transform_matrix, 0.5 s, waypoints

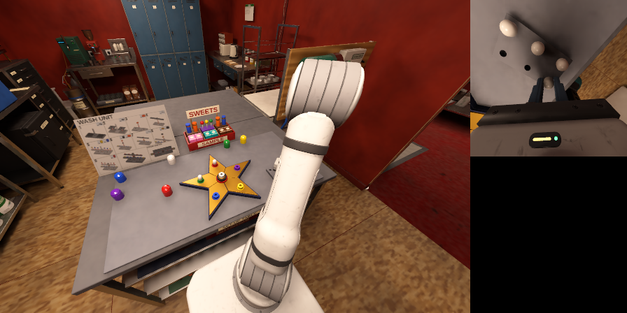R 328 -305 922, 0 0 -100, -80 -60 0, 21. Base. Camera -2 113 1529, 66 -32 -68, -44 -90 0
matrix: 0.604 -0.797 0.003 0.328 -0.797 -0.604 0.001 -0.305 0.001 -0.003 -1.000 0.922; gripper: 0.021
base: 0.000 0.000 0.000

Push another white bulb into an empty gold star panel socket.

matrix: 0.602 -0.798 0.008 0.330 -0.798 -0.602 0.009 -0.298 -0.002 -0.012 -1.000 0.944; gripper: 0.009
